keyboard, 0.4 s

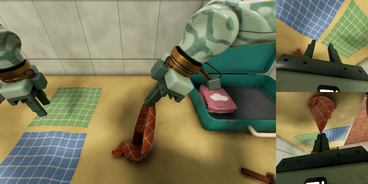R 32 244 234, -46 89 2, -1 2 -100, 2. L -302 297 259, 0 100 1, -33 -1 94, 40. Base. Head 0 42. Camera 1263, 0 67 74, 100 0 0

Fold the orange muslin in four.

-
